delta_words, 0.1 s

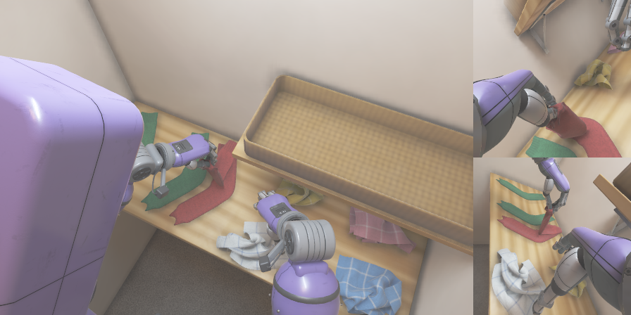R 36 785 258, 0 100 0, -40 0 92, 96, tips 15 -12 123, 21 106 124, 4 107 125, -13 107 122. L -117 801 434, 21 97 15, -78 25 -57, 0, tips 16 -46 121, 21 -58 126, 4 -55 124, -12 -51 122. Base. Camera 1748, -4 87 49, 100 5 0

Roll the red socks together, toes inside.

R right 0t500500500i500500500m500500500r500500500 L down 5 near 8 tipleft 1t506467479i498527487m501511495r500500500 B500500500
